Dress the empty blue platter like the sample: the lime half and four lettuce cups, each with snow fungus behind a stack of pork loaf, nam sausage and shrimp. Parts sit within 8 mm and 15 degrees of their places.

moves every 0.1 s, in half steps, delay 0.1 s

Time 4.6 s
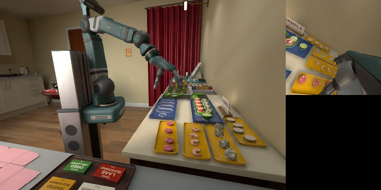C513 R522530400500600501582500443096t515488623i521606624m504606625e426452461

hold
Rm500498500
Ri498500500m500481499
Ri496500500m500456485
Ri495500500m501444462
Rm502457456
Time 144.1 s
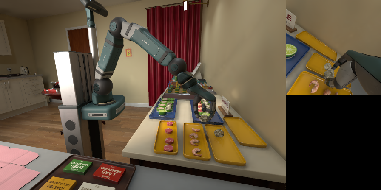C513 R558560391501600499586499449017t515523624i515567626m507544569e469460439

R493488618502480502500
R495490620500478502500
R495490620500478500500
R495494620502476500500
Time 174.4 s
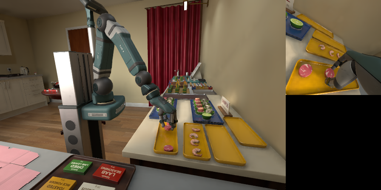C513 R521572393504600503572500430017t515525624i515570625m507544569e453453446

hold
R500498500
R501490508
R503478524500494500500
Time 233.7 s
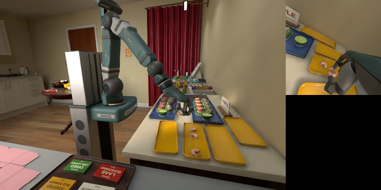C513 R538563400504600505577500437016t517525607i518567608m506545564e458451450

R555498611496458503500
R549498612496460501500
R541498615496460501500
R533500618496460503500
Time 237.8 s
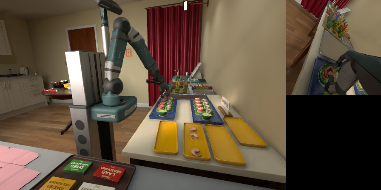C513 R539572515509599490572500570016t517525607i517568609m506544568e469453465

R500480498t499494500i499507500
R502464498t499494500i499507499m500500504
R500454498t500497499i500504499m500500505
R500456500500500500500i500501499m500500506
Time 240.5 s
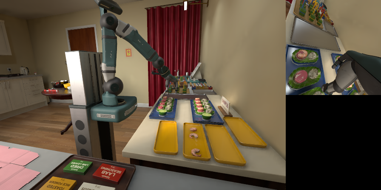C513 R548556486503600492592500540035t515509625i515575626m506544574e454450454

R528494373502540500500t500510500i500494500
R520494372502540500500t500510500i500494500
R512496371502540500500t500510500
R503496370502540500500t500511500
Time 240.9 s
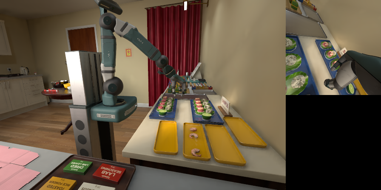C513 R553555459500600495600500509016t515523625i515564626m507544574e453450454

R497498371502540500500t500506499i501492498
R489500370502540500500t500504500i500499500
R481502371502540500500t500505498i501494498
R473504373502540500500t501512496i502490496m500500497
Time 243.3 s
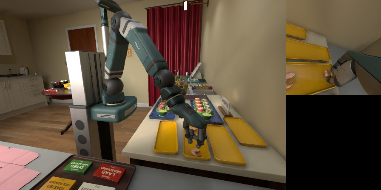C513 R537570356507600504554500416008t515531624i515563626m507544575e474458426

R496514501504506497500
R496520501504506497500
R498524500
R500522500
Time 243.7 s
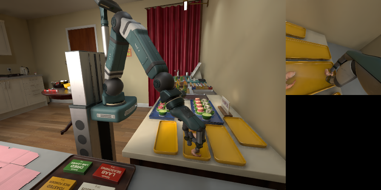C513 R536574356508599506551501414008t515531624i515563626m507544575e476459424

R500516500
R500508500
R500504500
hold
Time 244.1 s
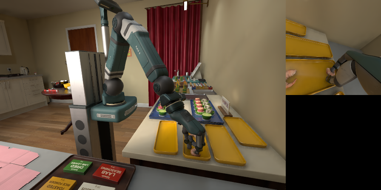C513 R536576356508599506551501414007t515531624i515563626m507544575e477460423

hold
Rt500505500i500499500
Ri500499500
Rt500505500i500499500
Rt500505500i500501500
Rt500503499i501496499m500500499
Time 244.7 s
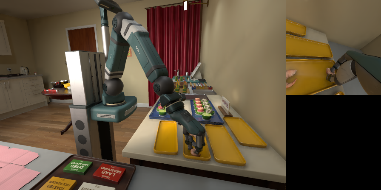C513 R536576356508599506551501414003t515535625i515562626m507544575e477460423

Rm500500497
hold
Rm500500497
Rm500500497
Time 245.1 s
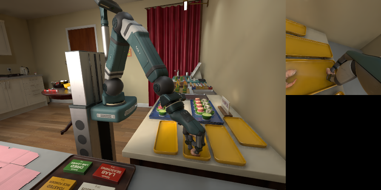C513 R536576356508599506551501414003t515535624i516561625m507544572e477460423

hold
hold
R503500504497490505500
R505500507492478511500
R506500511488472516500
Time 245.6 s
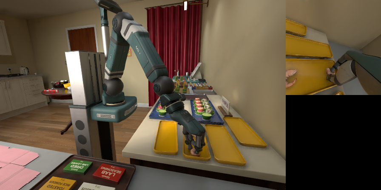C513 R537576356507600505553500415003t515535624i516561625m507544569e477460423

R506500511488470516500
R506500511486468516500
R506500511486468514500
R506502513486468514500
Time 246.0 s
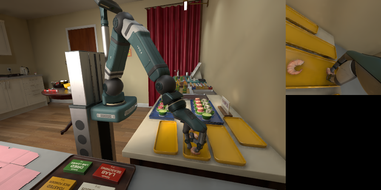C513 R537576358496600497570500428003t515535624i516561625m507544569e477460424

R506502513484468514500
R504502514484470512500
R504502514481470511500
R504502514481470511500
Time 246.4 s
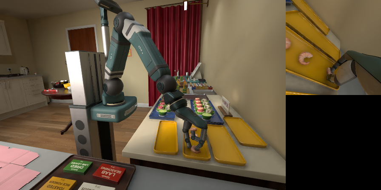C513 R538576360488598482585500447003t515535624i516561625m507544569e477459426

R504502514479470511500
R501502510479470509500
R501502508477472509500
R501504506477474507500
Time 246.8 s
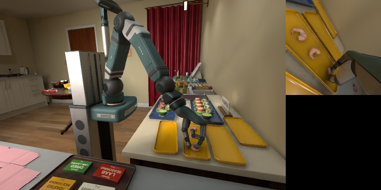C513 R538576361487593466593500464003t515535624i516561625m507544569e477458427

R501504506477476505500
R499504504477478505500
R499502504480482505500
R498502502488490504500
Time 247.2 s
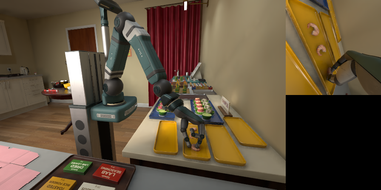C513 R538576362490586449598500481003t515535624i516561625m507544569e478458428

R500502500496496501500t502503499i500498499
hold
hold
R500500500500500500500t501502500i500499500
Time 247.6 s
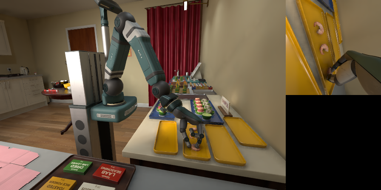C513 R538576362492583444599500486003t516535624i516561625m507544569e478458428

R500498500t500501500
Rt500499500i500501500
R500496500t500497500i500503500
R500490500t500497500
R500482500t500496500m500500501
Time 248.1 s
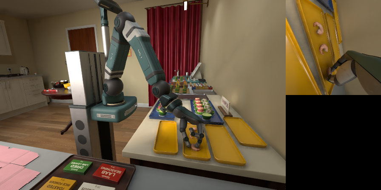C513 R538576362492583444599501486005t516533624i516563625m507544569e478458428

R500476500m500500502
R500476500t500497500m500499503
R500484500m500499503
Ri500501500m499500502
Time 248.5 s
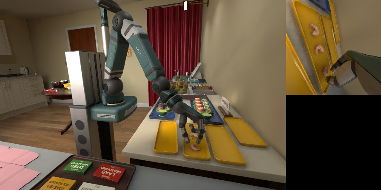C513 R538571362492583444599500486010t516529624i516564625m507543572e475457431

Rm499500502
hold
R500500502t499494500i499506500m500500501
R507496519500496500500t499489500i499511500
R516492542500490500500t500490500
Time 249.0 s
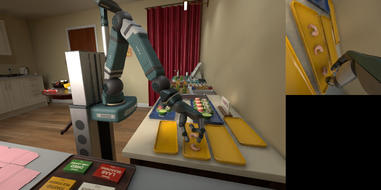C513 R538571362492583444599500486014t515526624i515568625m506543574e475456431

R526494565500484500500i500506500
R531496574500482500500
R528502571500482500500
R524504557500486500500
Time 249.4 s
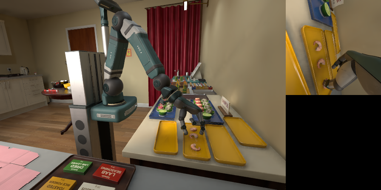C513 R544570375498582443600501497026t515518624i515576625m506543574e474455436

R515504534
hold
R503500504
R500500502500500500500
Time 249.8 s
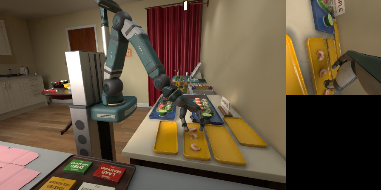C513 R546570381501582443600500502027t515518624i515576625m506543574e474454438

R500502502
R500514502
R502528502
R502530502
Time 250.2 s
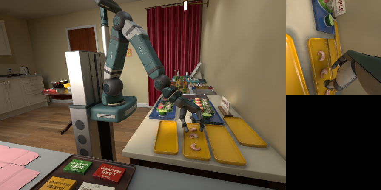C513 R546572381501582443600500502027t515518624i515576625m506543574e474455438

R500524500500500500500
R500514500
R500506500
hold
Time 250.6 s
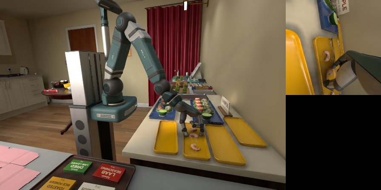C513 R546576381501583444600500502027t515518624i515576625m506543574e478457435

hold
R500502500
hold
hold
Rt500506500i500495500
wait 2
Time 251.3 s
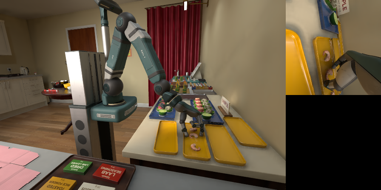C513 R546576381501582443600500502026t515518624i515575625m506543574e478457435

Rt500505500i500495500
Ri500495500
Rt501504500i500495500
Rt501505500i500494500
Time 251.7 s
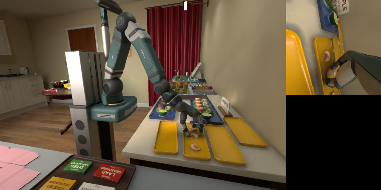C513 R546576381501582443600500502017t514525624i515571625m506543574e478457435

Rt501500500i501497500
Rt501503499i501496499m500500499
Rm500500498
Rt501505499i501495499m500500497
Rm500500497
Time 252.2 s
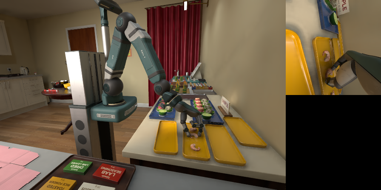C513 R546576381501582443600500502015t515526624i515568625m506543573e478457435

hold
Rm500500498
hold
R500502498502502500500
R499502496510510501500
R501500492520518499500
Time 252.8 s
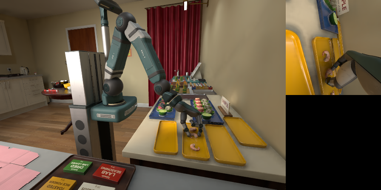C513 R546576381500583444600500501014t515527624i515568625m506543569e478457435

R500500488524524499500
R500500488526526498500
R498500488526528496500
R498502488525528494500
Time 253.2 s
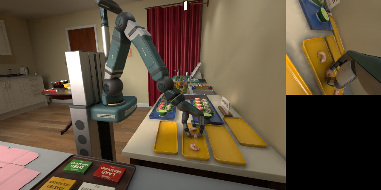C513 R546576380494591460599500485013t514527624i516567625m506543569e478456434

R498502488523530495500
R496502488523530495500
R496502488521530493500
R497502490521532491500
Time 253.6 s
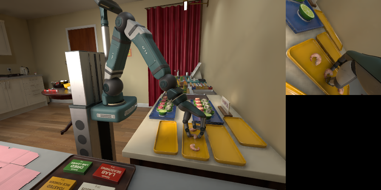C513 R546576378491597477594500465012t515528624i516566625m506543569e478457433

R497502490521532489500
R497502490519532489500
R497502492518532487500
R497502494518532487500
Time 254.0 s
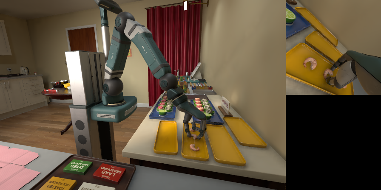C513 R545576377495600492584500445011t515528624i516566625m506543569e478457432

R497502496516532488500
R497504496516532486500
R497504496514530484500
R495504497514530484500
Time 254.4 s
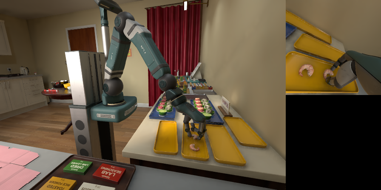C513 R545576377505600505568500426011t514528624i516566625m506543569e477457431

R496504499512526486500
R498502498510522488500
R498502498505512491500
R500504498501506496500
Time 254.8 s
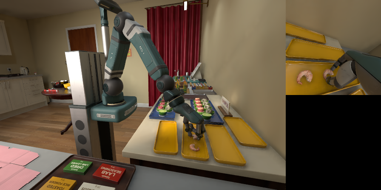C513 R545576377514598511556501417011t514529624i516566625m506543569e477457431

R500504500
hold
R500502500
Rt501499500i499500500m500500501
R500500500t500495500i499504500m500500502
Rt500492500i499506500m500500505
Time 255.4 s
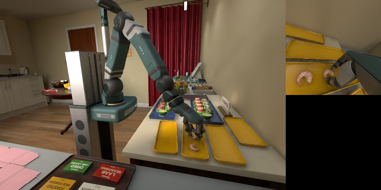C513 R545576377515598511555500417011t515528624i515566625m506543570e477457431

R500496500t500492501i500506500
R500488500m500500502
R500478500m500501501
R500474500t501500500
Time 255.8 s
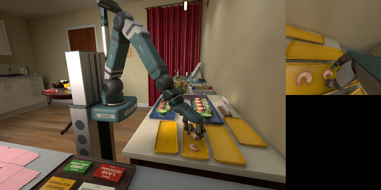C513 R545575377515598510555500417023t515520624i515573625m506543574e476457432

R500476500
R500484500t500501500
hold
hold
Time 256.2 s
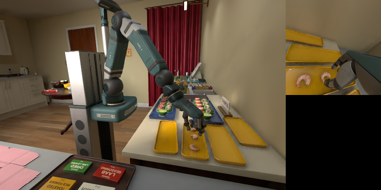C513 R545570377515598510555500417023t515521624i515573625m506544574e473455434

hold
Rt500499500i500502500
Rt500491502i499510502
Rt500479501i499522501
Rt501476500i500525499
Rt501476497i501522496
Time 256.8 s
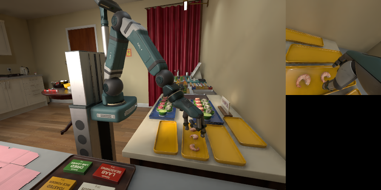C513 R545571377515598510555500417050t515504626i514593627m506544574e473455435

Rt500484497
hold
Ri500502500
hold
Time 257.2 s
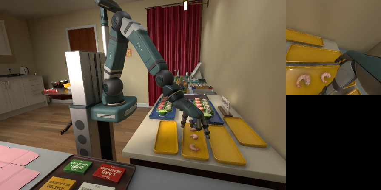C513 R545571377515598510555500417071t515488623i515605623m506544574e473455434

Rt500508501i500485502
R502500500503506495500t500511501i500484500
R502502502505512491500t500514501i500487500
R503502504508518487500t500511497i500489489
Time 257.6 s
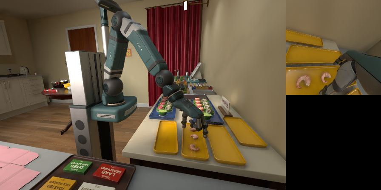C513 R545570377517598511553500415056t515497624i515591625m506544574e473455434

R503504506508520485500t500512490i501487483
R503504504508520483500t501513483i501489485
R503510504508520483500i500498492
R503516504506516487500t500504492i500498498
